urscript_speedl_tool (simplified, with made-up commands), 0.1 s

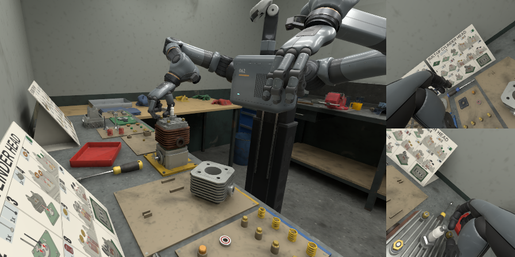R -115 201 773, 1 100 1, -80 1 -60, 6, tips 17 30 107, 25 62 109, 6 43 71, -13 41 62. L 199 53 444, 0 100 0, 77 0 64, 96, tips 17 13 122, 29 -106 123, 6 -107 125, -18 -107 121. Base. Camera 379, 1 29 96, 100 -4 0

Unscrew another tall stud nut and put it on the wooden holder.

right: speedl(in_tool([0.000, -0.003, -0.004, -0.01, 0.01, 0.63]), a=5)
right: rq_move(238)
right: set_thumb([0.000, 0.000, 0.000])
right: set_index([0.000, 0.000, 0.000])
right: set_middle([0.000, 0.000, 0.000])
right: set_ring([0.000, 0.000, 0.000])
left: speedl(in_tool([0.000, 0.000, 0.000, 0.00, 0.00, 0.00]), a=5)
left: rq_move(0)
left: set_thumb([0.000, 0.000, 0.000])
left: set_index([0.000, 0.000, 0.000])
left: set_middle([0.000, 0.000, 0.000])
left: set_ring([0.000, 0.000, 0.000])
set_base([0.000, 0.000, 0.00])
